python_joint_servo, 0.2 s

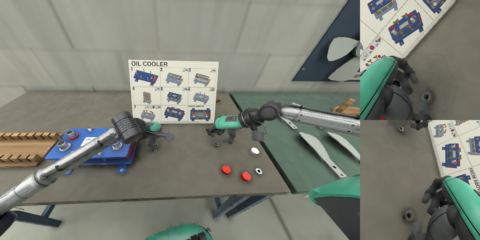R joints 66 94 -74 126 96 -41 -22, 404 -278 886, 1 0 -100, 68 74 1, 21, tips 17 22 106, 17 73 107, 6 43 74, -10 40 66, -22 39 59. L joints 56 30 -63 117 33 -81 44, 453 -19 880, -1 0 -100, -89 47 0, 22, tips 16 -21 107, 17 -72 108, 6 -43 75, -10 -40 66, -22 -39 60. Torso joints 240. Base. Head -15 36. Camera 140 -23 1297, 70 -21 -68, -26 -97 3
right.servo_j([1.152, 1.635, -1.288, 2.191, 1.669, -0.711, -0.376])
right.gripper.move(0.021)
right.move_thumb(0.017, 0.022, 0.106)
right.move_index(0.017, 0.073, 0.107)
right.move_middle(0.006, 0.043, 0.074)
right.move_ring(-0.010, 0.040, 0.066)
right.move_little(-0.022, 0.039, 0.059)
left.servo_j([0.981, 0.516, -1.107, 2.038, 0.581, -1.411, 0.774])
left.gripper.move(0.022)
left.move_thumb(0.016, -0.021, 0.107)
left.move_index(0.017, -0.072, 0.108)
left.move_middle(0.006, -0.043, 0.075)
left.move_ring(-0.010, -0.040, 0.066)
left.move_little(-0.022, -0.039, 0.060)
torso.move(0.240)
base.move(0.000, 0.000, 0.000)
head.move(-0.263, 0.629)

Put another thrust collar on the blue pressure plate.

right.servo_j([1.153, 1.634, -1.288, 2.191, 1.668, -0.713, -0.374])
right.move_index(0.016, 0.073, 0.107)
right.move_ring(-0.010, 0.040, 0.065)
right.move_little(-0.021, 0.040, 0.060)
left.servo_j([0.964, 0.529, -1.111, 2.030, 0.574, -1.380, 0.764])
left.gripper.move(0.021)
left.move_thumb(0.016, -0.020, 0.106)
left.move_index(0.016, -0.072, 0.108)
left.move_middle(0.006, -0.043, 0.074)
left.move_ring(-0.010, -0.040, 0.067)
left.move_little(-0.021, -0.039, 0.060)
